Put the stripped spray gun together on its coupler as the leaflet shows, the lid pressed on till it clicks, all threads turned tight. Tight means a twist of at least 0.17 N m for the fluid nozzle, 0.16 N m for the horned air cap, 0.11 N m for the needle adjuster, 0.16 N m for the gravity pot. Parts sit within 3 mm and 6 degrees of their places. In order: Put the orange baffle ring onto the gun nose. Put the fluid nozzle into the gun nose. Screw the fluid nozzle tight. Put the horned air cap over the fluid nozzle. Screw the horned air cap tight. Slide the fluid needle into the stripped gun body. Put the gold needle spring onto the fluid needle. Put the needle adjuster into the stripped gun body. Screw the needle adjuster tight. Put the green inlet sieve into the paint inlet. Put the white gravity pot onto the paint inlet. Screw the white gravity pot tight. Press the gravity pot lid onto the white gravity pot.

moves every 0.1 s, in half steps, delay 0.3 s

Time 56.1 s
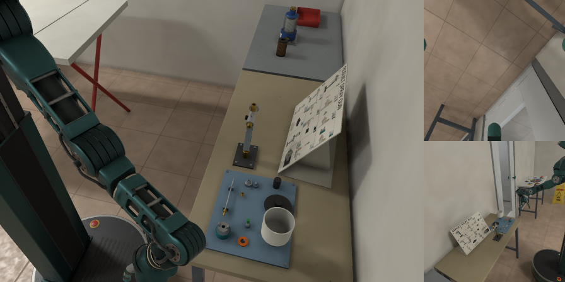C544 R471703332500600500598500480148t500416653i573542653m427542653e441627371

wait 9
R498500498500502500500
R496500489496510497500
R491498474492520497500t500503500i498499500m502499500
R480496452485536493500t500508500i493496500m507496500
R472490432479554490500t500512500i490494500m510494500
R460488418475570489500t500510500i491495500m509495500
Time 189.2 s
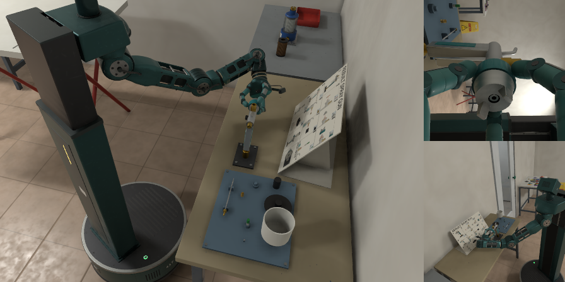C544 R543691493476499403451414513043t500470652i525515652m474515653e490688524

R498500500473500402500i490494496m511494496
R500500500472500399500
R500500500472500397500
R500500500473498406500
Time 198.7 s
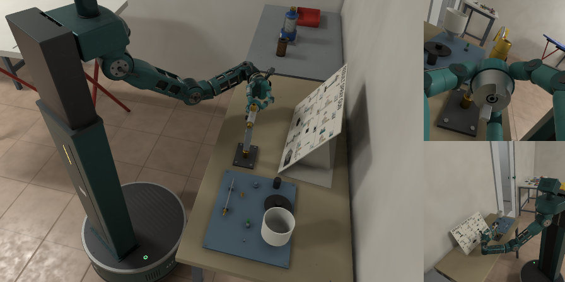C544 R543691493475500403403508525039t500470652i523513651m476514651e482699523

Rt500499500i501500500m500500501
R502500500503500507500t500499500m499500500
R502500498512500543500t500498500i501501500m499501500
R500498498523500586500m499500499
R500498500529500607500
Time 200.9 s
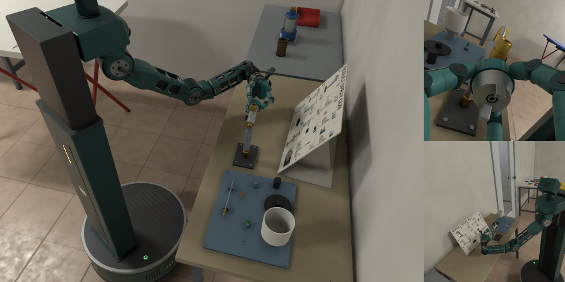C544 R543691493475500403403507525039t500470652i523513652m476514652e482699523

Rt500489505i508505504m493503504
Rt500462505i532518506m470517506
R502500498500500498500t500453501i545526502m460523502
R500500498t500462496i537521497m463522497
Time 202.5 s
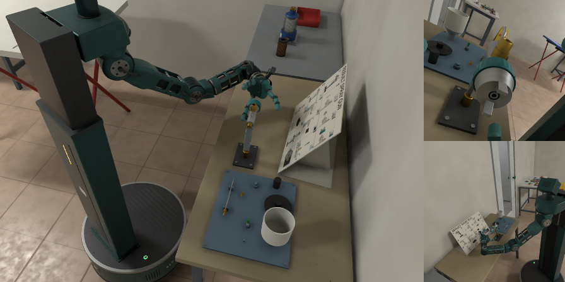C544 R544691494475500403403505525147t500419653i571541653m429541653e482698524

R504500568501494551500t500505500i491495500m510494500
R492502578494486556500t500505500i491495500m510494500
R476504587483478562500t500506500i491495500m510494500
R464506595472472566500t500507500i490495500m510494500
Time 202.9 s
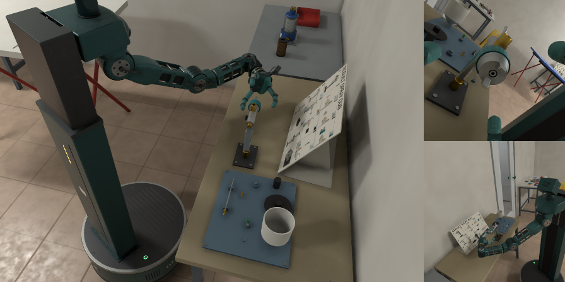C544 R546691505476497403406476524119t500431653i559534653m443533653e486689530

R458510596463468568500t500508500i490494500m510494500
R458510596459464568500t500508500i490494500m510494497
R459512590455464569500t500509500i490494496m510494492
R458514588451464568500t500508500i490494491m510494488
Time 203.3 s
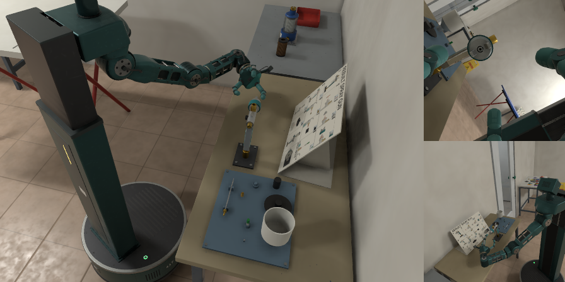C544 R542691521494479402419444517099t500438653i549528653m453527653e480690539

R461518582447464566500t500509500i490494487m505497494
R459522580446464563500t500511494i496498493m504498493
R460528576444464561500t500512490i497498494
R460532574443464559500t500511487
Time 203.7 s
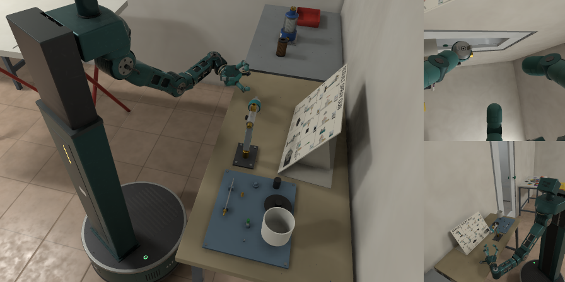C544 R533694542539455420453415524067t500450653i534520647m468518643e463703541

R457538569439464558500t500505494
R455542567437464556500t500502496
R450548562435462553500t500502499i498499499m502499499
R447552557436462551500t500504501i492496497m507496497
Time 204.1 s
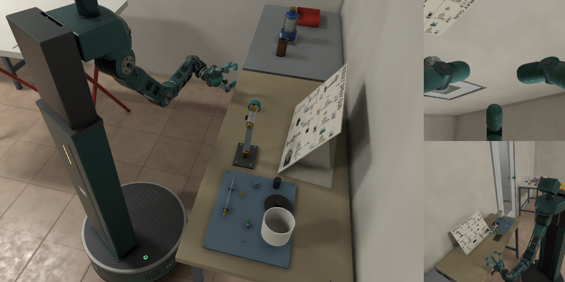C544 R526700559577455454480416550052t500465641i529517639m471517638e448714537

R442554550434462549500t500500499i500500499m499500500
R437556545433462545500t500500498i502501501m498501501
R432558536429460542500i504502501
R427560531430458540500t500500499
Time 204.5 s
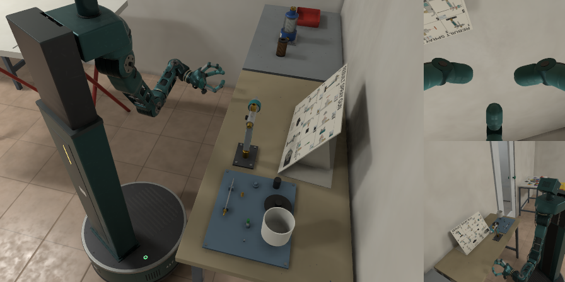C544 R516710572597477495490441580044t500468640i525515637m475515636e436722529

R423560522428458538500
R420558516428456536500
R417554507427456531500
R414552503426454527500
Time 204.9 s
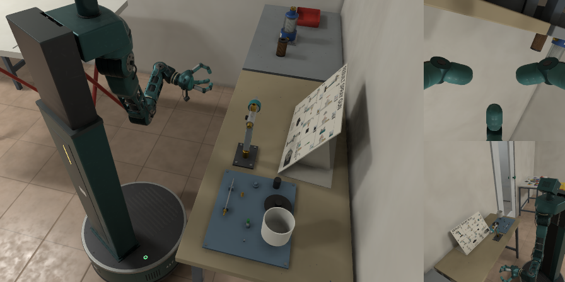C544 R501723581596512527476481595049t500467638i529516638m472516638e428727520

R412548494427452523500
R411544488427450521500
R412540480428448517500
R415534476428446515500
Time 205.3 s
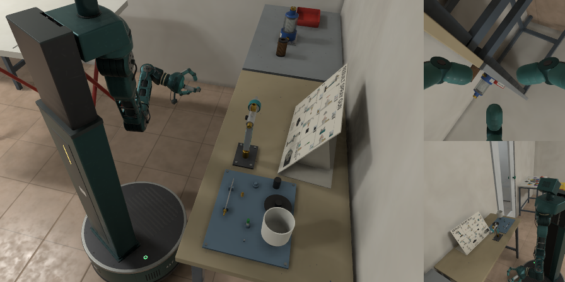C544 R483735582578548539447521582049t500467638i529517638m472516638e424729512

R418530473429444511500
R420524471431442508500
R423520468432438504500
R425514468435436500500
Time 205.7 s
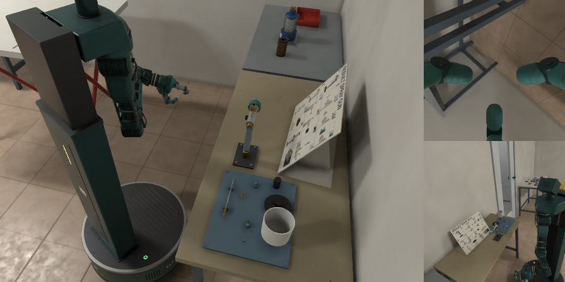C544 R464744578558575532420545539049t500467638i529517638m472516638e421731505

R428510469438436497500
R434508472440436495500
R443506475446440494500
R453502481456448494500
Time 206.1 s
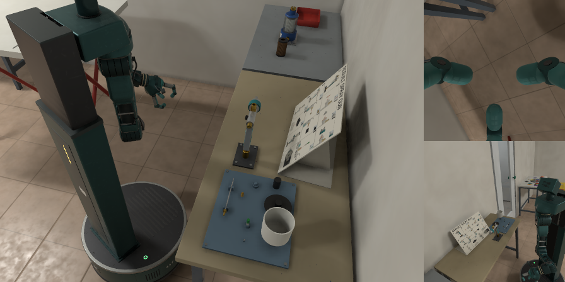C544 R448748571546587515416549478049t500467638i529517638m472516638e420731499

R466500486470462495500
R479500490480474496500
R491502496
R496500499496496499500
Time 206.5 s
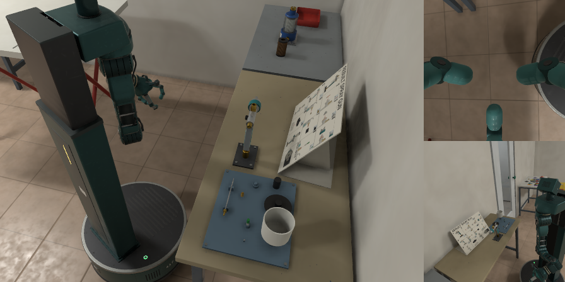C544 R437749566548588503436537432049t500467638i529517638m472516638e420732496

R500500500
hold
hold
R500500500
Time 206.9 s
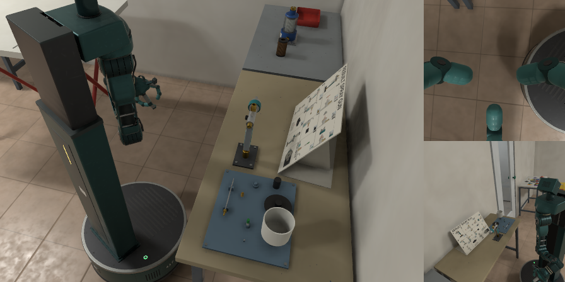C544 R435749565549587501443533425049t500467638i529517638m472516638e420732496

R500498500
R500490500e500488498
R500478500e500474498
R500468500e500462498
R500458500e500458500
R500448500e500456502
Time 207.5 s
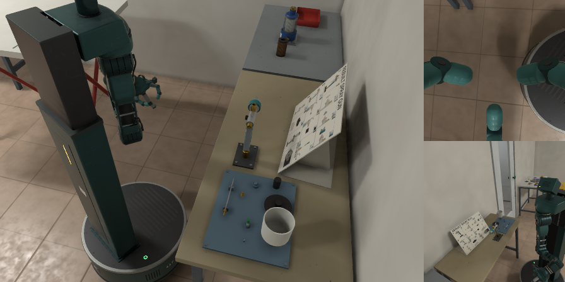C544 R435747565549587501443533425049t500467638i529517638m472516638e420731496

R500444500e499456504
R500448500e499456504
R500454500e500456502
R500456500e500456500
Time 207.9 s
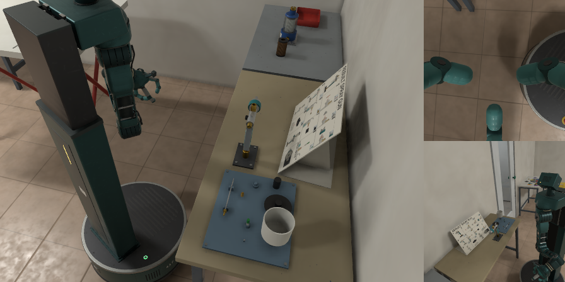C544 R435738565549587501443533425049t500467638i529517638m472516638e420723496

R500460500e500456498
R500458500e500456500
R500456500e500456500
R500456500e500456500
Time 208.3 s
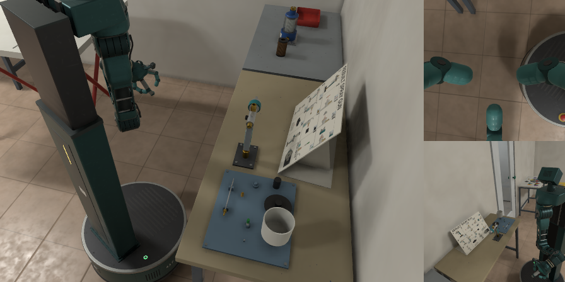C544 R435728565549587501443533425049t500467638i529517638m472516638e420714496

R500458500e500456500
R500458500e500456500
R500454500e500456500
R500456500e500456500
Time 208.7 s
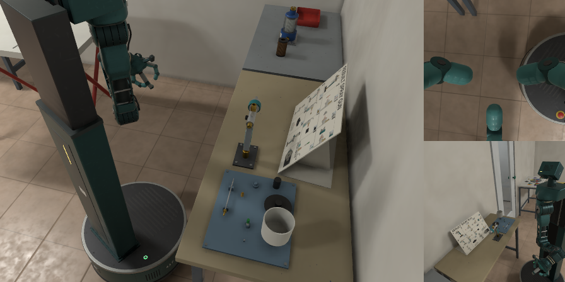C544 R435719565549587501443533425049t500467638i529517638m472516638e420704496

R500458500e500456500
R500456500e500456500
R500456500e500456500
R500458500e500456498
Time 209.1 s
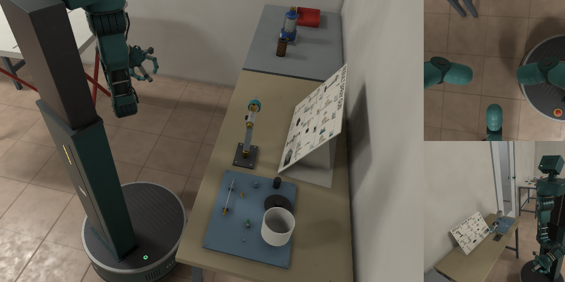C544 R435710565549587501443533425049t500467638i529517638m472516638e420695496

R500466500e503456496
R500476500e503464494
R500488500e501480496
hold
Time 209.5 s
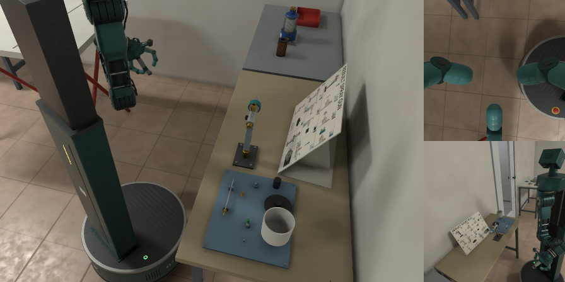C544 R435701565549587501443533425049t500467638i529517638m472516638e420686496

hold
hold
hold
B498500499
B491500492
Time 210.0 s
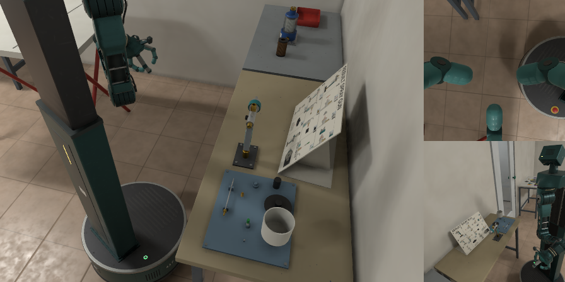C544 R435699565549587501443533425049t500467638i529517638m472516638e421682495

B478500481
B463501469
R495496493 B450502459
B441503452
R497496495 B437503449
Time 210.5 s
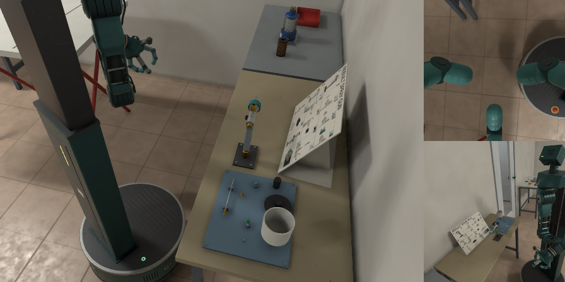C544 R435700562548587500441532426049t500467638i529517638m472516638e418682493

B435503448
B438503450
B444502454
R500500500 B454502463
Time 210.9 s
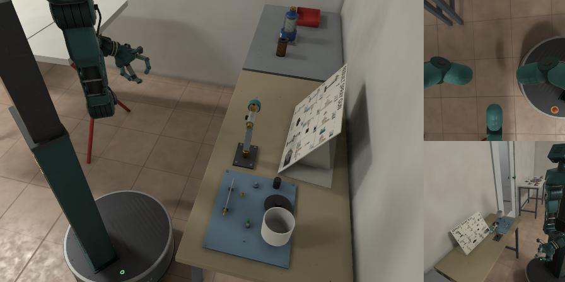C544 R428699542548587494432533434049t500467638i529517638m472516638e403682476

B466501473
B480501484
R505502505 B493500493
R505504505500500502500 B500500492
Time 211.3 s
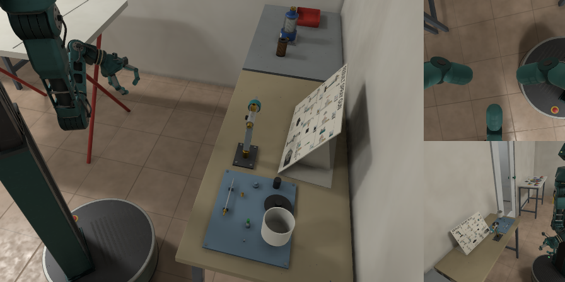C544 R418699523547587488424533444049t500467638i529517638m472516638e386682461

B501500483
R502500500 B500500471
B500500460
B500500451
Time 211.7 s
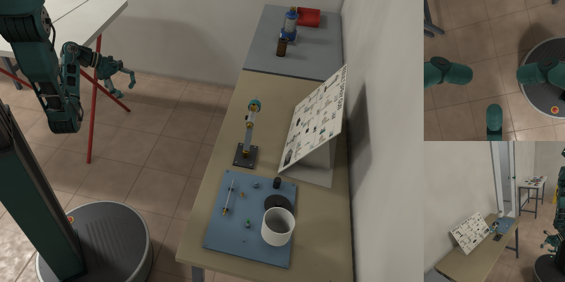C544 R417699519547587486422533447049t500467638i529517638m472516638e382682458

B500500443
B500500436
R502500498 B500500429
R500500498 B500500423
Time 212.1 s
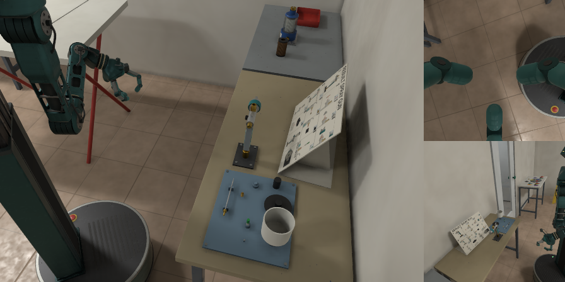C544 R424699513545587481417533455049t500467638i529517638m472516638e383682456

B500500419
B500500417
B500500415
B500500415
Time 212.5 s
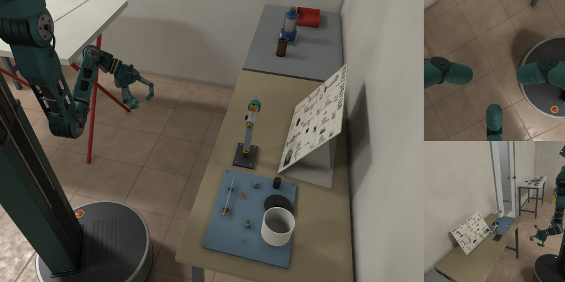C544 R437699500540588473410532472049t500467638i529517638m472516638e384682452

B500500416
B500500418
B500500422
B500500427
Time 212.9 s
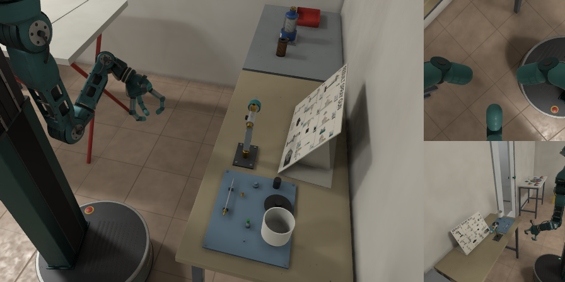C544 R447699481532588464406533494049t500467638i529517638m472516638e385682447

B500500433
B500500440
B500500448
B500500457
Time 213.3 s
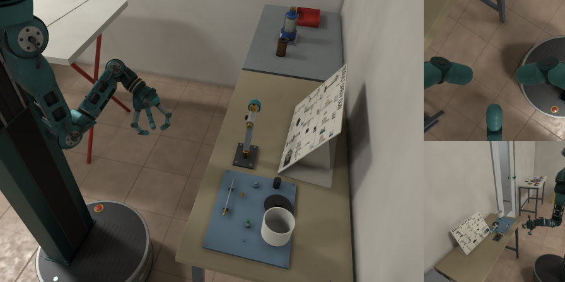C544 R453699462523588458407533516049t500467638i529517638m472516638e385682442

B500500467
B500500477
R500500502 B500500488
B503500494
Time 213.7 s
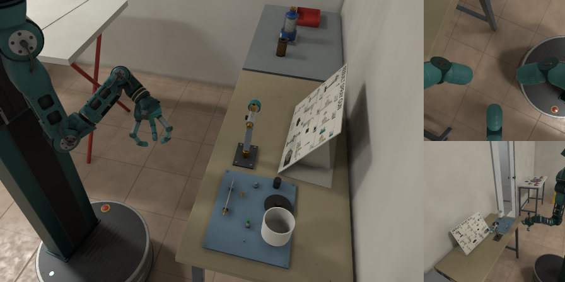C544 R455699448517588455410533530049t500467638i529517638m472516638e384682439

B513500490
B527500479
B541499468
B553498458
